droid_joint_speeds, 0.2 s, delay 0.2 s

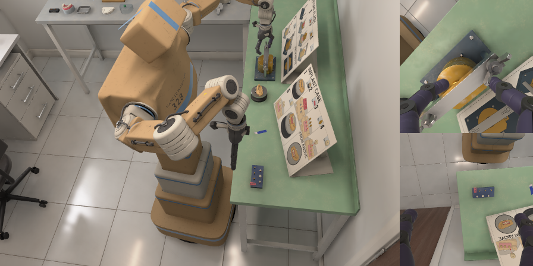R joints 131 25 -106 106 -82 36 78, 359 -198 377, 0 0 -100, 0 100 0, 126, tips 0 -74 146, 0 74 147. L joints 87 71 -106 72 -72 4 -33, 333 585 120, 0 1 -100, 57 82 0, 51, tips 0 37 147, 0 -31 147. Torso joints 638. Base. Camera 509 -793 1384, -24 52 -82, 96 26 -12

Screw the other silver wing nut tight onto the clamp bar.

[0.00, -0.01, 0.00, -0.01, 0.00, 0.00, 0.00, 0.00, 0.000, 0.000, 0.000, 0.000, 0.000, 0.000, -0.04, 0.14, 0.01, -0.18, 0.04, 0.07, -0.10, 0.65, 0.000, -0.013, -0.002, 0.000, 0.000, 0.000, 0.000, 0.000, 0.000, 0.00]
